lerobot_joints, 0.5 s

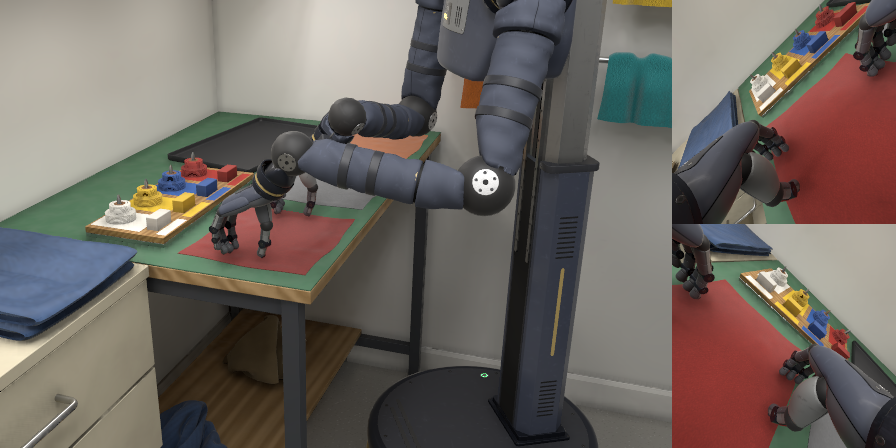R joints 7 4 -46 104 -28 -91 66, 431 -39 22, 2 -1 -100, 92 -40 2, 45, tips 15 17 124, 21 77 125, 4 77 125, -12 78 122, -27 79 109. L joints 17 22 -25 93 36 -62 -15, 538 143 24, 2 -1 -100, -79 61 -2, 44, tips 15 -17 124, 21 -76 126, 4 -77 125, -12 -77 122, -28 -80 110. Torso joints 776. Base. Camera 622 1439 596, -17 -91 -38, -98 19 0
{"right_j1.pos": 6.5, "right_j2.pos": 4.0, "right_j3.pos": -46.5, "right_j4.pos": 104.1, "right_j5.pos": -28.3, "right_j6.pos": -91.5, "right_j7.pos": 66.3, "right_grip.pos": 47, "right_thumb_x.pos": 14.9, "right_thumb_y.pos": 16.8, "right_thumb_z.pos": 124.2, "right_index_x.pos": 20.8, "right_index_y.pos": 76.8, "right_index_z.pos": 125.3, "right_middle_x.pos": 4.2, "right_middle_y.pos": 77.0, "right_middle_z.pos": 125.2, "right_ring_x.pos": -12.0, "right_ring_y.pos": 77.9, "right_ring_z.pos": 122.1, "right_little_x.pos": -27.4, "right_little_y.pos": 79.3, "right_little_z.pos": 109.3, "left_j1.pos": 16.8, "left_j2.pos": 21.8, "left_j3.pos": -24.9, "left_j4.pos": 93.0, "left_j5.pos": 35.5, "left_j6.pos": -62.2, "left_j7.pos": -14.6, "left_grip.pos": 46, "left_thumb_x.pos": 14.6, "left_thumb_y.pos": -17.4, "left_thumb_z.pos": 124.4, "left_index_x.pos": 21.0, "left_index_y.pos": -76.2, "left_index_z.pos": 125.8, "left_middle_x.pos": 4.1, "left_middle_y.pos": -76.7, "left_middle_z.pos": 125.3, "left_ring_x.pos": -12.4, "left_ring_y.pos": -77.0, "left_ring_z.pos": 121.7, "left_little_x.pos": -27.6, "left_little_y.pos": -79.7, "left_little_z.pos": 109.6, "t1.pos": 776.4, "forward.pos": 0.0, "left.pos": 0.0, "turn_left.pos": 0.0}

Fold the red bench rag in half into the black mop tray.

{"right_j1.pos": 6.3, "right_j2.pos": 4.1, "right_j3.pos": -46.4, "right_j4.pos": 102.6, "right_j5.pos": -28.4, "right_j6.pos": -90.0, "right_j7.pos": 67.0, "right_grip.pos": 47, "right_thumb_x.pos": 15.0, "right_thumb_y.pos": 16.4, "right_thumb_z.pos": 124.2, "right_index_x.pos": 20.8, "right_index_y.pos": 77.2, "right_index_z.pos": 125.4, "right_middle_x.pos": 4.2, "right_middle_y.pos": 77.1, "right_middle_z.pos": 125.2, "right_ring_x.pos": -12.1, "right_ring_y.pos": 77.9, "right_ring_z.pos": 122.0, "right_little_x.pos": -27.3, "right_little_y.pos": 79.5, "right_little_z.pos": 109.7, "left_j1.pos": 16.6, "left_j2.pos": 21.4, "left_j3.pos": -25.3, "left_j4.pos": 91.1, "left_j5.pos": 35.4, "left_j6.pos": -60.4, "left_j7.pos": -15.4, "left_grip.pos": 46, "left_thumb_x.pos": 14.7, "left_thumb_y.pos": -17.2, "left_thumb_z.pos": 124.4, "left_index_x.pos": 20.9, "left_index_y.pos": -76.4, "left_index_z.pos": 125.8, "left_middle_x.pos": 4.1, "left_middle_y.pos": -76.3, "left_middle_z.pos": 125.4, "left_ring_x.pos": -12.5, "left_ring_y.pos": -76.8, "left_ring_z.pos": 121.6, "left_little_x.pos": -27.6, "left_little_y.pos": -79.6, "left_little_z.pos": 109.7, "t1.pos": 776.3, "forward.pos": 0.0, "left.pos": 0.0, "turn_left.pos": 0.0}
